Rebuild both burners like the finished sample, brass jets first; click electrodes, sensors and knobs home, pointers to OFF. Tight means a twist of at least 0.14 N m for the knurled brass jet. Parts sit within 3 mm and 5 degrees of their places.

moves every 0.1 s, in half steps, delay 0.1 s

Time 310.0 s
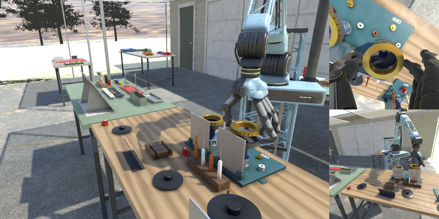C519 R571582432501600499578498438098t500437676i530597676m500558678r470601674e613437511

R499510502
hold
hold
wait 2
R501498503
R501502503498500499500
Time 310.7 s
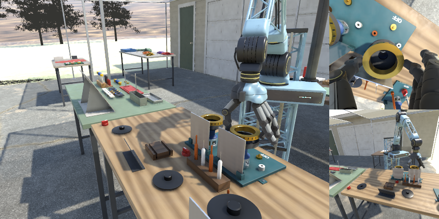C519 R571584432501600498578498438098t500437676i530597676m500558678r470601674e611439510

R499506502
R497508501498500499500
R500510500
R500510500
R500508500
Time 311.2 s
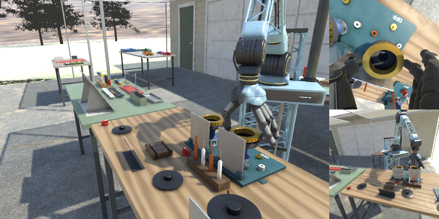C519 R571586432502600497578497438098t500437676i530597676m500558678r470601674e610439509

R499508502
R501506503
R500496500
hold
R500498500
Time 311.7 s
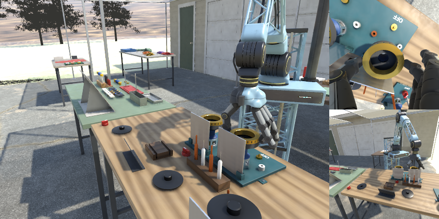C519 R571588433502600497578497438097t500437676i530597676m500558678r470601674e609440509

hold
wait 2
R500500500t500512500m500482499r500505497
R500502500t500503500m500495500r500502499
R500500500t500499500m500501500r500501500
R500496500r500499500
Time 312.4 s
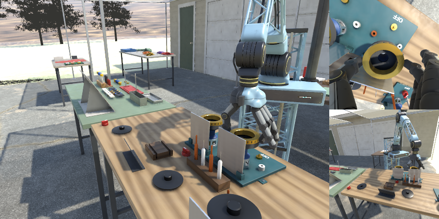C519 R571588432502600497578497438099t500436676i530597676m500559678r470603674e609440508

R500484500t500499500
R500468500m500501500
R499448502t500495501i500505497m500504500r500505497
R494438500t500490500i500528481m500498500r500521486
R477452493t500494500m500494500r500523483
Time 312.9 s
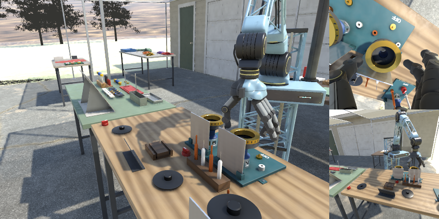C519 R570580433502600497578497438106t500432676i530600674m500561678r470604673e612438512

R456474488t500501499m500489500
R427492479t500504499m500488500
R405498475t500505500m500488500
R394502471t500507500m500488500
R387502470t500509500m500489500
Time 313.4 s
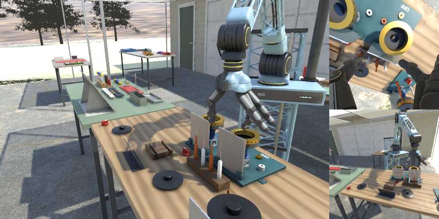C519 R553574428502600497578496438092t500431676i530624657m500546678r470621660e606440511

R385504470t500511500m500488500
R383508469t500512500m500490500
R384524467501500503500t500512500m500495500
R387542470t500511500m500497500
R395564471t500511500m500498500
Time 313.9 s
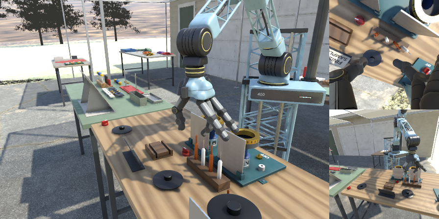C519 R521578420502600498578497438063t500447676i530625657m500533678r470621660e588455501

R405578473t500511500
R427588479t500512500
R450590485t500512500
R475580493t500502499i500499500m500497499r500503497
R493568497t500505499i500497503m500490498r500501499
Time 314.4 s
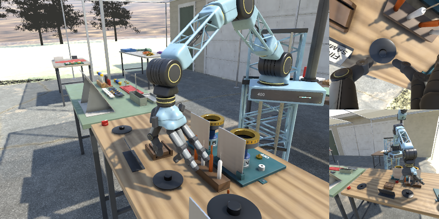C519 R501599415502600499578497438045t500462676i530625657m500531678r470621660e571478492

R500548500t500503500i500501499m500501500r500503497
R502528501t500502500i500501499m500500501
R500512500t500503500m500505501r500505496
R502504501500500500500i500503497
Ri500503497
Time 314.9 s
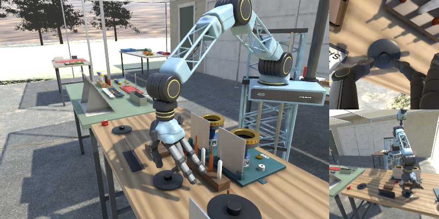C519 R500609414501600498578498438041t500465676i530621660m500529678r470623659e568484490

hold
Rm500501500
R501506498
R501514498t500501500m500499500
R500526500t500504500m500496500
R500532500t500501500m500497500r500499500
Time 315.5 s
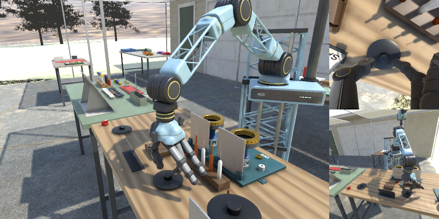C519 R500610414502600498578498438041t500466676i530620661m500531678r470625657e568484489

R500526500t500508498i500502498m500488497r500496503
R500516500t500502500i500505496m500499500r500501500
R502508501t500505499i500504496m500494498r500500501
Rt500500501i500505496m500504501r500502499
R500502500t500499501i500505496m500503501
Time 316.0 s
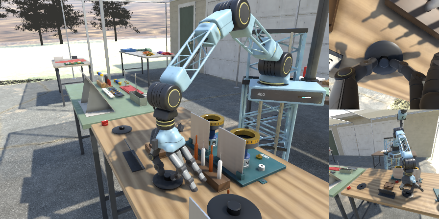C519 R500616414502600498578498438029t500471675i530621661m500524677r470624657e566487488

Rt500499501i500504496
Rt500503501
hold
Rt500504500
Rt500505500
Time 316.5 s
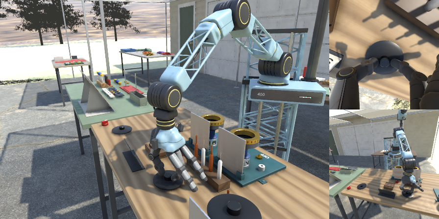C519 R500616414501600498578498438030t500474676i530624657m500527678r470625657e567487488

hold
Rt500504500
Rt500504500
Rt500504500
Rt500504500
Rt500502499i500500501m500493498
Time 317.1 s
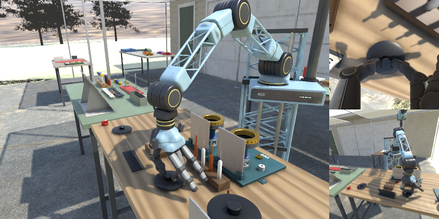C519 R500616414501600498578498438026t500480676i530624657m500529678r470625657e567487488

Rt500509496i500495504m500480494r500497503
Rt500516493i500493506m500469488r500493506
Rt500518492i500492506m500467487r500491508
Rt500519492i500492506r500492506
Ri500492506r500492506
Ri500492505r500493505
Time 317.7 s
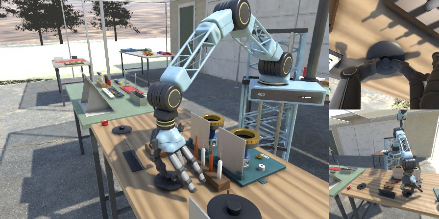C519 R500616414501600498578498438021t500481675i530616664m500526678r470616665e567487488

Ri500492505
Ri500492505
R500498500i500492505r500501499
R500484500i500492505
R500462500i500491504
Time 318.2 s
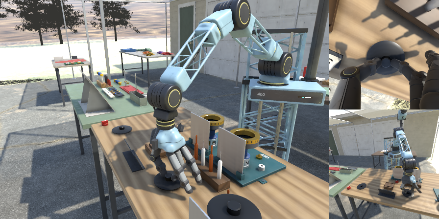C519 R500616414502600498578498438021t500482675i530604672m500526678r470606672e567487488

R502426501
R506398502
R521386506
R541386511
R568392519e541416550
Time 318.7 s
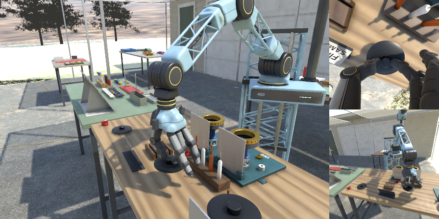C519 R503593415501600498578498438021t500481675i530595676m500526678r470603674e574472494

R591398526e548410561
R606418531
R620440533
R626468535
R625488537
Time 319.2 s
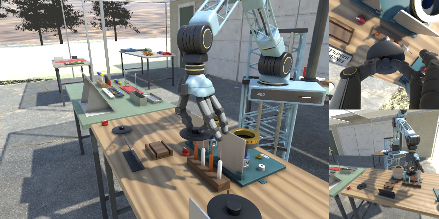C519 R527573422501600498578498438021t500481675i530595676m500526678r470603674e588452506

R625498537
R624498534
R612496532
R593498526
R564510518
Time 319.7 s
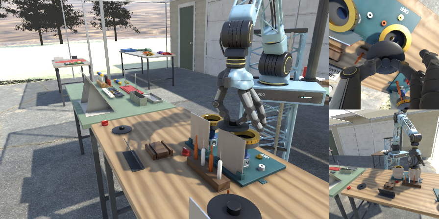C519 R560572431501600498578498438021t500481675i530595676m500526678r470603674e606438515

R536522512
R515526506
R504524501
R500514500
R500504500
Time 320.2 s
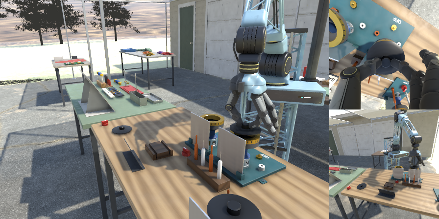C519 R570578434501600498578498438021t500481675i530595676m500526678r470603674e610437516

hold
hold
hold
R500500500
R499504502
R499508502
